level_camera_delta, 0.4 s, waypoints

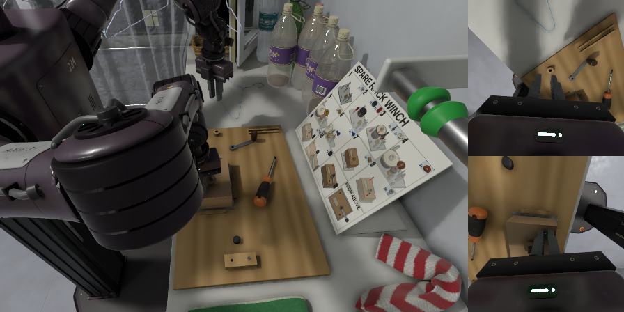R -88 545 403, 0 100 0, -96 0 -28, 8. L -59 471 729, 0 100 0, 82 0 -58, 19. Base. Camera 626, 0 72 69, 100 0 0

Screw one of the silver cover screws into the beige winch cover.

R500500500500607500492 L500500500 B500500500
